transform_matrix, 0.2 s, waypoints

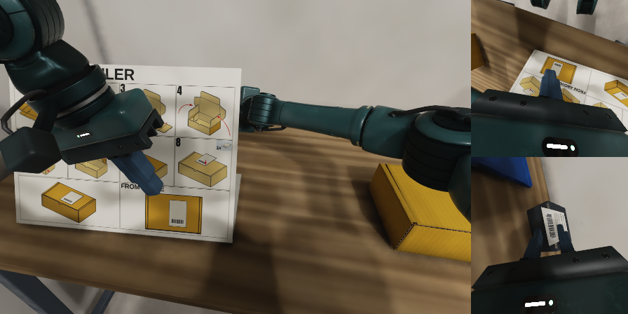R 749 28 84, 87 33 -37, 42 -9 90, 30. L 341 125 157, 11 -31 -95, 10 95 -30, 0. Base. Head 2 36. Camera 117 3 369, 81 3 -59, 4 -100 0
right matrix: -0.266 0.424 0.866 0.749 0.939 -0.090 0.332 0.028 0.219 0.901 -0.375 0.084; gripper: 0.030
left matrix: -0.990 0.097 0.105 0.341 0.061 0.950 -0.306 0.125 -0.130 -0.297 -0.946 0.157; gripper: 0.000
base: 0.000 0.000 0.000
head: 0.036 0.629

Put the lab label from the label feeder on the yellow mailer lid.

right matrix: -0.266 0.418 0.868 0.761 0.940 -0.088 0.330 0.032 0.215 0.904 -0.370 0.083
left matrix: -0.990 0.097 0.105 0.341 0.061 0.950 -0.307 0.125 -0.129 -0.297 -0.946 0.157
